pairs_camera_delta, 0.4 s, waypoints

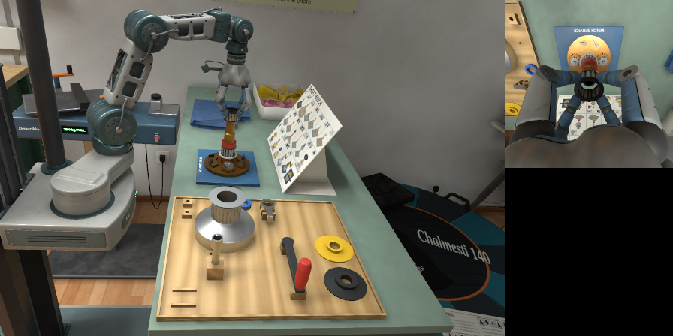R -69 -199 1279, -10 86 50, 64 -33 70, 48, tips 0 -33 157, 33 0 158, 0 34 157, -34 0 157. Base. Camera 1550, 10 -86 -50

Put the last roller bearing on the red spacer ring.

position x=-6 y=+42 z=+24 rotation rx=+0.0 ry=+0.0 rz=-0.1 grip=-15 thumb thumb_x=+0 thumb_y=+11 thumb_z=-4 index index_x=-19 index_y=+0 index_z=-7 middle middle_x=+0 middle_y=-19 middle_z=-8 ring ring_x=+18 ring_y=+0 ring_z=-7 | base forward=+0 left=+0 turn_left=+0.0
